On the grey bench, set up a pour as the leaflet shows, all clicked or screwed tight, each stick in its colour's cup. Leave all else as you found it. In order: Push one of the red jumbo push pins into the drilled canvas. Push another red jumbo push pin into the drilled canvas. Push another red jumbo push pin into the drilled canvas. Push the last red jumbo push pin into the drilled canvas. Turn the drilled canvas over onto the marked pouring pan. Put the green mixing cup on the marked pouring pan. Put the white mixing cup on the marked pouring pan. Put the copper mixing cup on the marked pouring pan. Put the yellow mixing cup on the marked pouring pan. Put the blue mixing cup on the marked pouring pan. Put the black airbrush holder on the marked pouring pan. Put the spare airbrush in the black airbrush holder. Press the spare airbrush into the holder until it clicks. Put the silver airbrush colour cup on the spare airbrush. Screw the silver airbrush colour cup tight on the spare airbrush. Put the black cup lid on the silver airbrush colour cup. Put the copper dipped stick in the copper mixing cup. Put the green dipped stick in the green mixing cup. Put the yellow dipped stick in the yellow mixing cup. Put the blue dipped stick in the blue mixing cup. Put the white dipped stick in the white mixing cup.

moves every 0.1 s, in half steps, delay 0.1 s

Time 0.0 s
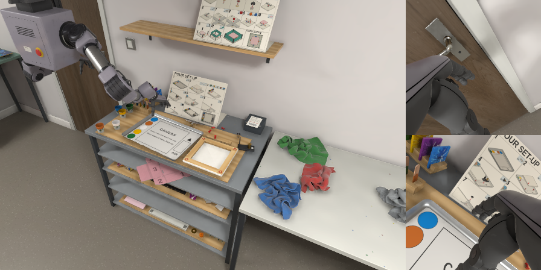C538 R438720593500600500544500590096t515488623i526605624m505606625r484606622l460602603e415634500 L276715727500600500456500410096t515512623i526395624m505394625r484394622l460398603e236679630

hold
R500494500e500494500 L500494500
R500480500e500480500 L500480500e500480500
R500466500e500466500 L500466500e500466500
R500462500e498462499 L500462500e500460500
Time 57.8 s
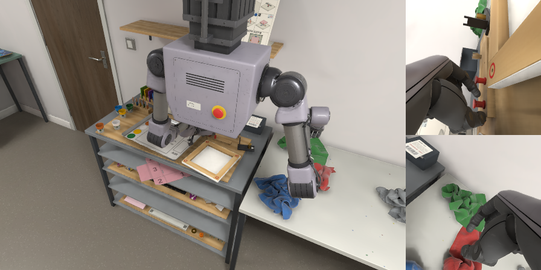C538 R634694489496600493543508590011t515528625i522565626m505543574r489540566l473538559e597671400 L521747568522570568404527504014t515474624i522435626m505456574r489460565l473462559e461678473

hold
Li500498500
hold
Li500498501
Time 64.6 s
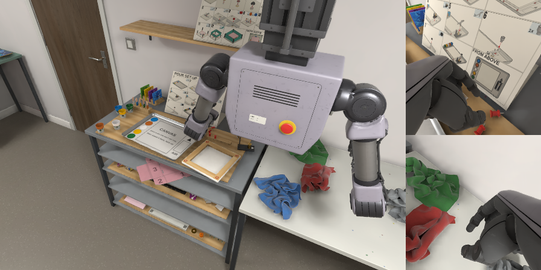C538 R682694471496600493543508590011t515528625i522565626m505543574r489540566l473538559e645671382 L518737590545587521557490419013t515473625i522434626m505456574r489460566l473462560e501672480

L533546515t500492498i499508498m500500498r500499498l500500499
L529544513t500499500i500502500m500500501r500499500l500501500
L522542509i500498501m500500501l500501500
L519538507t500503501r500500501l500500501
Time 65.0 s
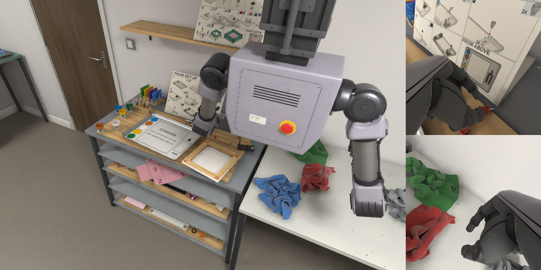C538 R682694471496600493543508590011t515528625i522565626m505543574r489540566l473538559e645672382 L524746592545587521558490419006t515469624i522440625m505457574r489459565l473463559e510672486

L509530505i500498500
L504522502
L500512500
hold
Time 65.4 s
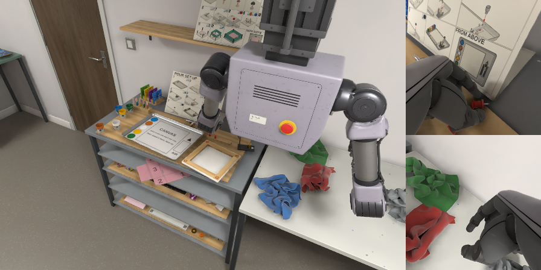C538 R682694471496600493543508590011t515528625i522565626m505543574r489540566l473538559e645672382 L526752594545587522558490419010t515471624i522437625m505456575r489459566l473463560e515670491

L499504497498498499500t500499500
hold
hold
L501504498
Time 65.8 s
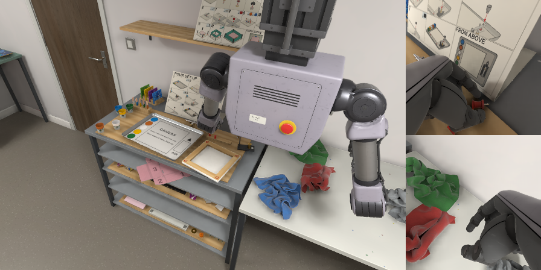C538 R682694471496600493543508590011t515528625i522565626m505543574r489540566l473538559e645671382 L526752593546586521558489420010t515471624i522437625m505456575r489459566l473462560e516670491

Lt499499500
hold
Lt500496500i500503500
Lt500495500i500505500
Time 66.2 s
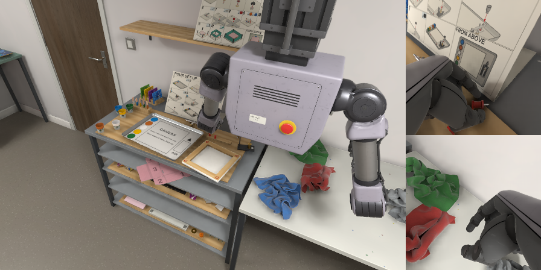C538 R682694471496600493543508590011t515528625i522565626m505543574r489540566l473538559e645671382 L526752594546586521558489420009t515471624i522437625m505456575r489459566l473462560e516670491

hold
Lt500494500i500505500
Lt500493499i500505500
Li499505500
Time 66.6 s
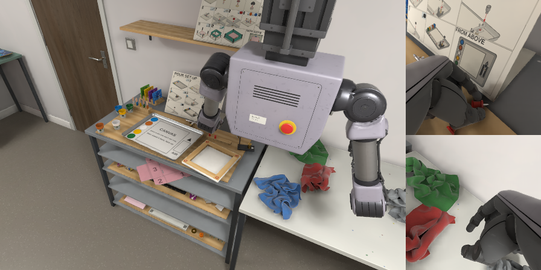C538 R682694471496600493543508590011t515528625i522565626m505543574r489540566l473538559e645671382 L526752594546586521558489420004t516468625i521443626m505456575r489459566l473462560e516670491

Lt499492499i499505500
Lt499496499i500502499
Lt500493498i500505498m500500499r500500499l500500499
Lt500488496i499509496m500500497r500500497l500500497
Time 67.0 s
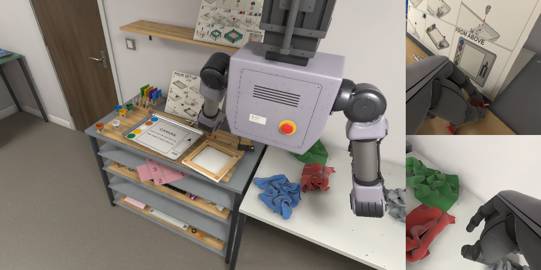C538 R682694471496600493543508590011t515528625i522565626m505543574r489540566l473538559e645671382 L526752594546586521558489420001t516468625i521446626m505456574r489459566l473462560e516670491

Lt500486495i499511495
Lm500500497r500500497
Lt500486496i499509496m500500497r500500497l500500498
Lt501486496m500500497l500500498
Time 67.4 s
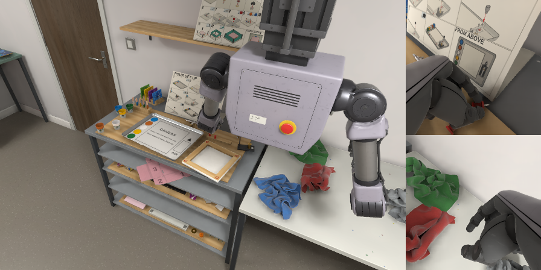C538 R682694471496600493543508590011t515528625i522565626m505543574r489540566l473538559e645671382 L526752594546586521558489420000t515467625i521448625m505456571r489459562l473462557e516670491

Lm500500497r500500497l500500498
Lm500500497r500499497l500500498
hold
Lm500500497r500499497l500499498
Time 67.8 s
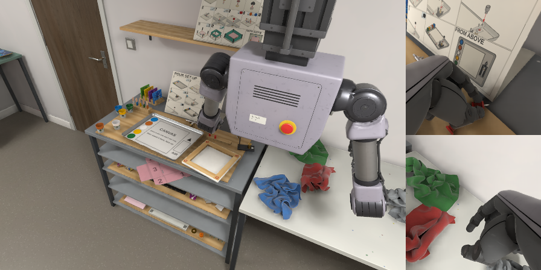C538 R682694471496600493543508590011t515528625i522565626m505543574r489540566l473538559e645671382 L526752594546586521558489420000t515467625i521448625m505456567r488459559l473462555e516670491

hold
Li499508497m500500497r500499498l500499498
hold
L496492498
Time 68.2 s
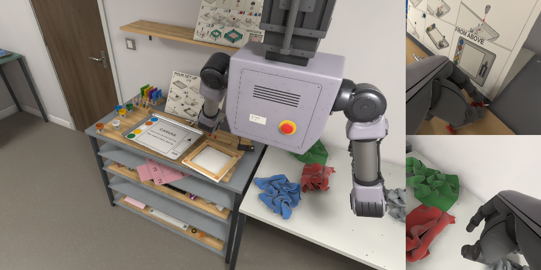C538 R682694471496600493543508590011t515528625i522565626m505543574r489540566l473538559e645671382 L526752594546586521558489420000t515467625i521447625m505456564r488458556l473461552e516670491

L500470500500500500500t501486496m500499499l500499499
L503448499501502503500t502489497i499508497
L505436494501506507500t503493498i500505498l500499499
L508450484503512515500t503494498m500500502r500500501l500500501
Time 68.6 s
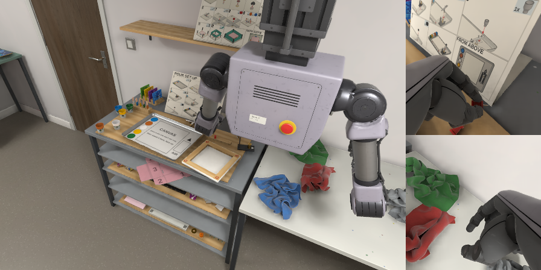C538 R682694471496600493543508590011t515528625i522565626m505543574r489540566l473538559e646672382 L526745593545587521558490419000t514465624i521446625m505455563r488457556l472460551e513672488

L512470477506516523500t502493498i499507497r500500502
L516490472507520531500t502492498i499509497m500500501r500500501
L517498471508522533500t502490497m500500499l500499499
L516502472508522533500t502491498i499508497r500500499
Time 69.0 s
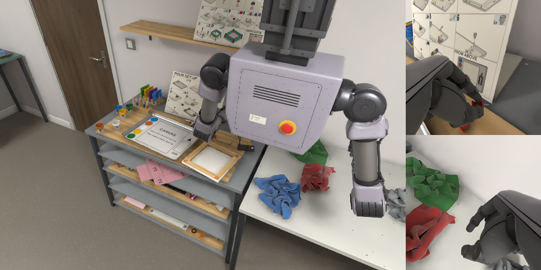C538 R682694471496600493543508590011t515528625i522565626m505543574r489540566l473538559e646671382 L529739588528594520547505412000t515465624i521446626m505455564r488457557l472460552e512675479

L515502472507522531500t502494499i500505498m500500501r500501500l500500499
L516502472507522531500r500501501l500501501
L515502472506522532500m500500502r500501502l500501502
L516502474506522532500m500500502
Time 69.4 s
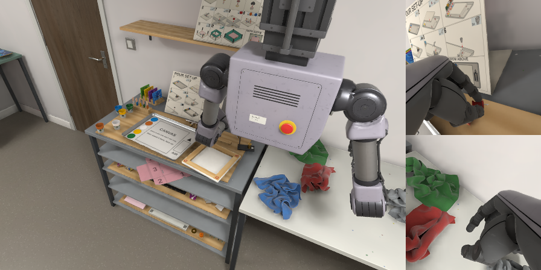C538 R682694471496600493543508590011t515528625i522565626m505543574r489540566l473538559e645672382 L531739582510597521530517406000t515465625i521445626m505455565r488458558l472461552e515676472

L514502473509522531500
L514502473509522531500
L515504472507522531500i499506498l500500501
L516502472506522532500r500500501
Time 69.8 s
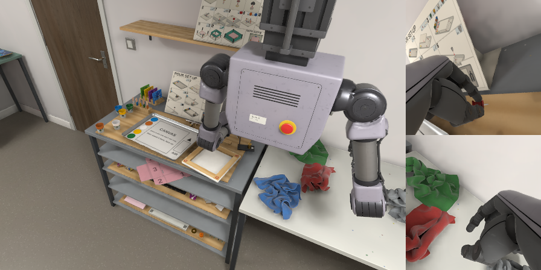C538 R682694471496600493543508590011t515528625i522565626m505543574r489540566l473538559e645672382 L533740577491596526510527404000t515465625i521445626m505456567r488459559l472461553e517678467

L515504472508522533500
L514504473507522531500
L512504472507522531500
L512502472507522531500
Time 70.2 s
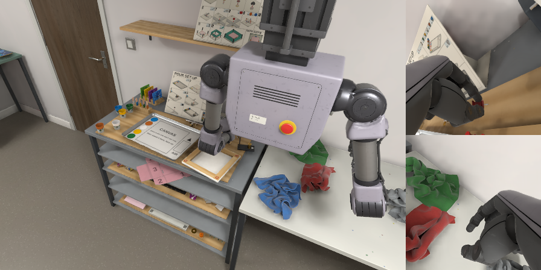C538 R682694471496600493543508590011t515528625i522565626m505543574r489540566l473538559e645672382 L535740572474591533488531406000t515465625i521445626m505456567r488459560l472461554e518678461

L513504471507522531500
L515504472507522531500
L514506469508522533500
L513506471507520531500
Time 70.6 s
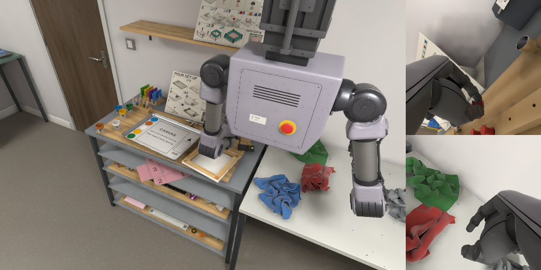C538 R682694471496600493543508590011t515528625i522565626m505543574r489540566l473538559e645671382 L538740566460581543467531411000t515465625i521445626m505456567r488459560l472461554e518679456

L512506472506518528500
L510502476505518525500
L508502480505516521500
L505502487504510513500
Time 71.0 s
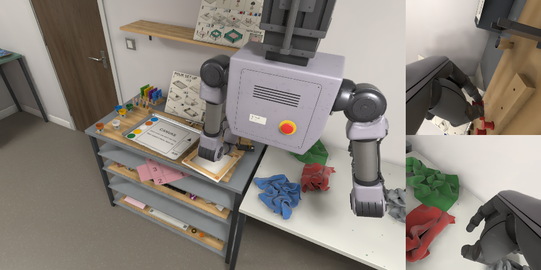C538 R682694471496600493543508590011t515528625i522565626m505543574r489540566l473538559e645671382 L540741561452572550452527416000t515465625i521445626m505456567r488459560l472461554e517679452

L503502495502504505500
hold
hold
hold
hold
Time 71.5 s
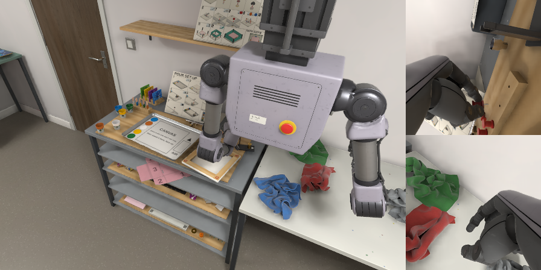C538 R682694471496600493543508590011t515528625i522565626m505543574r489540566l473538559e645671382 L540741560451570552449526418000t515465625i521445626m505456567r488459560l472461554e517678451

hold
L497500501
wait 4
L500504500
L500506500
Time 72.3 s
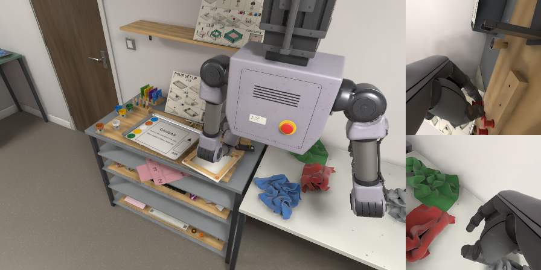C538 R682694471496600493543508590011t515528625i522565626m505543574r489540566l473538559e645671382 L540741560451570552449526418000t515465625i521445626m505456567r488459560l472461554e516678451

L500508500
L502510501
L502510501
L500510500
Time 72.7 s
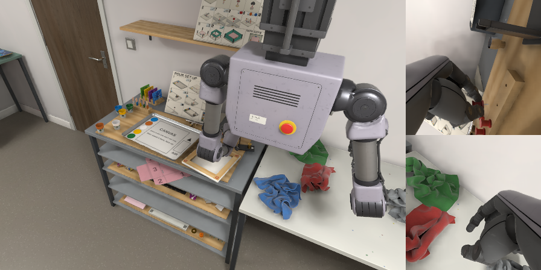C538 R682694471496600493543508590011t515528625i522565626m505543574r489540566l473538559e645671382 L540743560451570552449526418000t515465625i521445626m505456567r488459560l472461554e516678452

L500510500
L500510500
L502508501
L501508498
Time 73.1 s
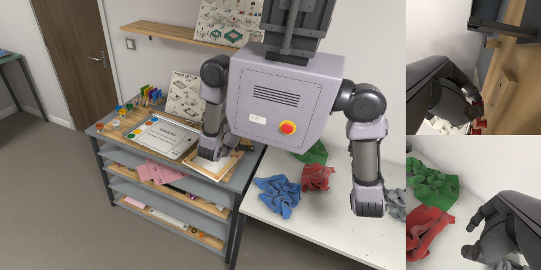C538 R682694471496600493543508590011t515528625i522565626m505543574r489540566l473538559e645671382 L540744560451570552449526418000t515465625i521445626m505456567r488459560l472461554e517678453

L501510498
L501510498
L498500499t503493498i499507497
Lr500500499l500500499
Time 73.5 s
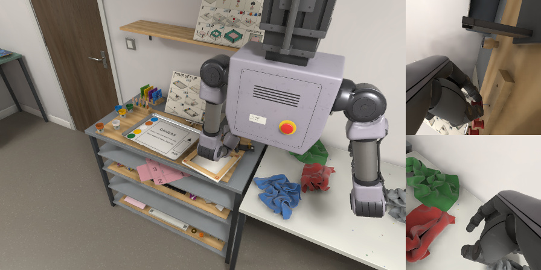C538 R682694471496600493543508590011t515528625i522565626m505543574r489540566l473538559e645671382 L540746561451569553449526418000t514465625i521445626m505456567r488459560l472461554e517678454

Lt504493498m500500499
L500500500
hold
hold
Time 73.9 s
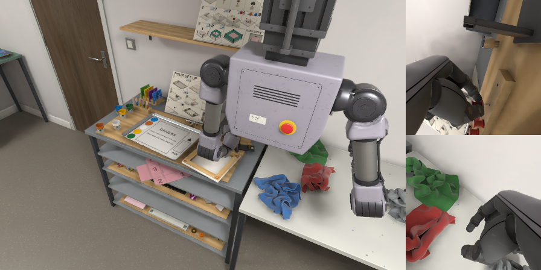C538 R682694471496600493543508590011t515528625i522565626m505543574r489540566l473538559e645671382 L540745560451570552449526418000t516465625i521446625m505455566r488459559l472461553e517679454

L500500500t502494498i500506498
L500496500m500500501
L499494502l500500501
Lr500500501
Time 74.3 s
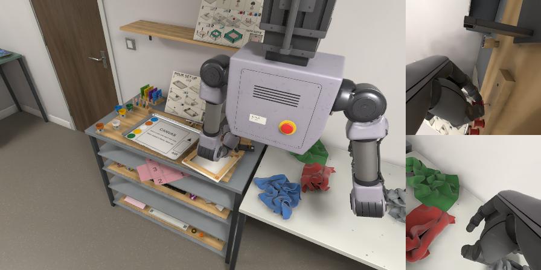C538 R682694471496600493543508590011t515528625i522565626m505543574r489540566l473538559e645671382 L540745560451570552449526418000t516465625i521445625m505456566r488459559l472461553e516679454

hold
hold
L498498499
L500498496
L501500494
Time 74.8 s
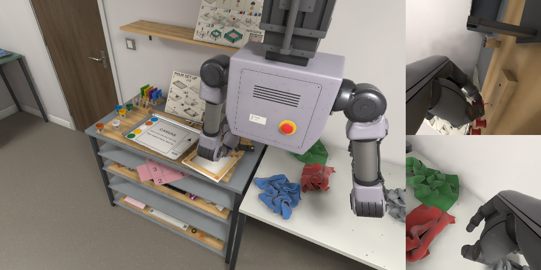C538 R682694471496600493543508590011t515528625i522565626m505543574r489540566l473538559e645671382 L540744560451570552449526418000t516465624i521445626m505456567r488459560l472461554e516678453

L503504495
L502506496
L501508498
L503508499
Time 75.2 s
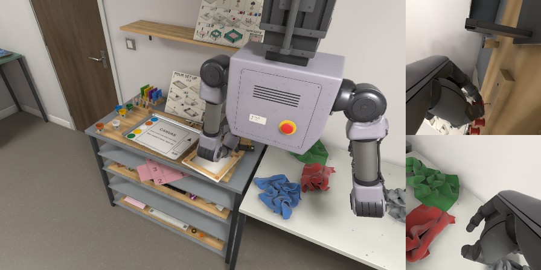C538 R682694471496600493543508590011t515528625i522565626m505543574r489540566l473538559e645671382 L540745559451570552449526418000t516465624i521445626m505456567r488459560l472461554e516678453

hold
Lt500495499
hold
hold
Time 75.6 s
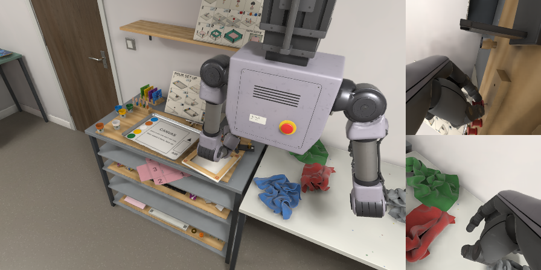C538 R682694471496600493543508590011t515528625i522565626m505543574r489540566l473538559e645671382 L540746559451570552449526418000t516465625i521445626m505456567r488459560l472461554e517679453

hold
Lt502494498
L501500498
hold
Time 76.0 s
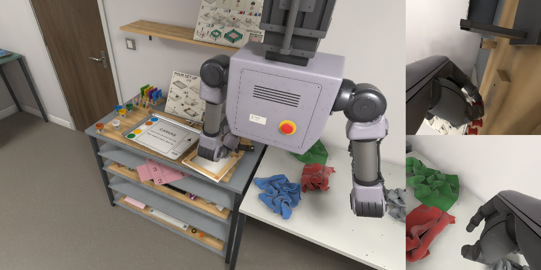C538 R682694471496600493543508590011t515528625i522565626m505543574r489540566l473538559e645671382 L540746559451570552449526418000t515465625i521446625m505456567r488459560l472461554e517679453

hold
hold
hold
hold
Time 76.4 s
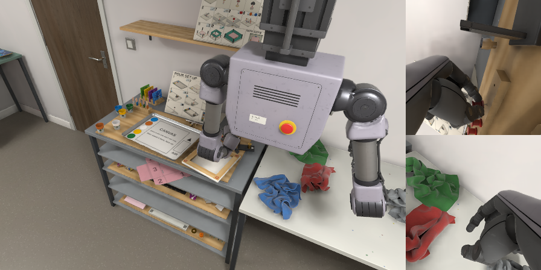C538 R682694471496600493543508590011t515528625i522565626m505543574r489540566l473538559e645671382 L540746559451570552449526418000t516465624i521446625m505456567r488459560l472461554e517679453

hold
hold
hold
hold
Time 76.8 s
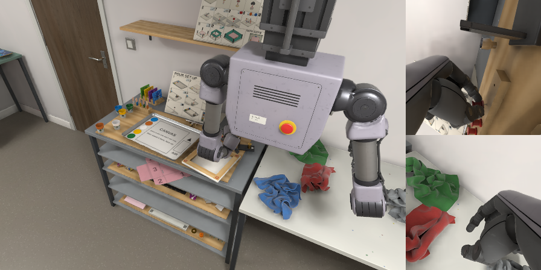C538 R682694471496600493543508590011t515528625i522565626m505543574r489540566l473538559e645671382 L540746559451570552449526418000t516465624i521446625m505456567r488459560l472461554e517679453

Lt501497499i500503499
Lt500499500i500501500
Lt500501500i500499500
hold
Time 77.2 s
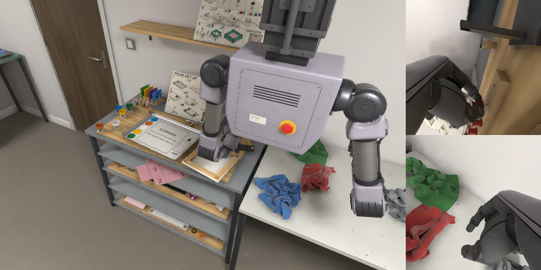C538 R682694471496600493543508590011t515528625i522565626m505543574r489540566l473538559e645671382 L540746559451570552449526418001t516466625i521445626m505456567r488459560l472461554e517679453

Lt500501500i500499500
Lt500501500i500499500
Lt500505500i500495500
Lt500507500i501491500m500501503r500501503l500501502
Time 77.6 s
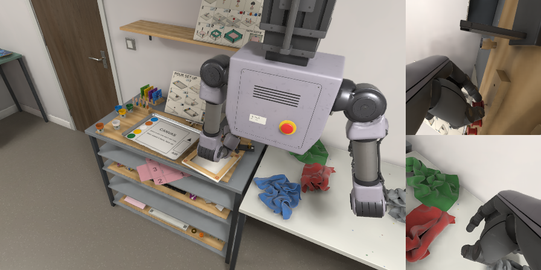C538 R682694471496600493543508590011t515528625i522565626m505543574r489540566l473538559e645671382 L540746559451570552449526418003t515467625i521444626m505456567r488459560l472461554e517679453

Lm500501505r500501505l500501504
Lt500502500m500500505r500501505
Li500498500m500500504l500501503
Li500499500m500500503r500500502l500501502
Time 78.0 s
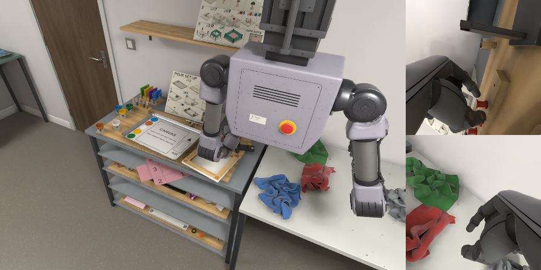C538 R682694471496600493543508590011t515528625i522565626m505543574r489540566l473538559e645671382 L540746559451570552449526418012t515474625i522435626m505456571r489460564l473462557e517679453

hold
hold
hold
hold
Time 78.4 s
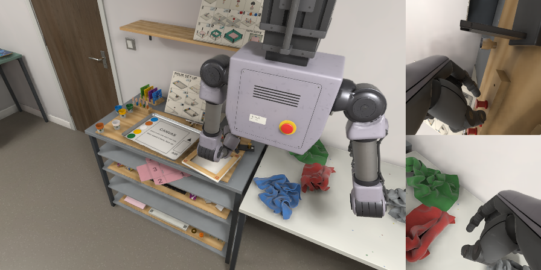C538 R682694471496600493543508590011t515528625i522565626m505543574r489540566l473538559e645671382 L540746559451570552449526418012t516473625i522435626m505456574r489460566l473463559e517679453

hold
hold
L504494497
L510478489
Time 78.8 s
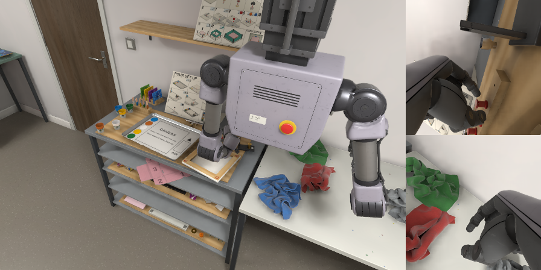C538 R682694471496600493543508590011t515528625i522565626m505543574r489540566l473538559e645671382 L540746559451570552449526418012t516473625i522435626m505456574r489460566l473463559e517679453

L515456483
L516434481
L510430489502494496500
L498452504502482488500
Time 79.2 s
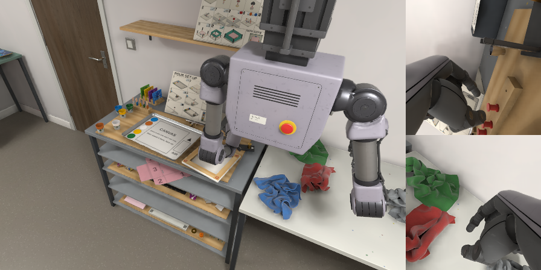C538 R682694471496600493543508590011t515528625i522565626m505543574r489540566l473538559e645671382 L543736556451570552449526418012t516473625i522435626m505456574r489460566l473463559e519678444

L488476514503472481500
L484492519505468478500
L482500518505468478500
L482502518505468478500
